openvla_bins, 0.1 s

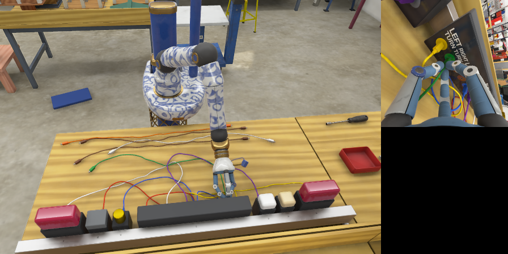R 144 271 1011, 10 96 -26, -82 -7 -57, 6, tips 0 -10 148, 10 5 147, -10 6 148. Base. Camera 962, 2 -70 -72

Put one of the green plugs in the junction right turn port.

128 130 126 128 128 128 0 128 138 123 116 121 120 140 122 120 128 128 128
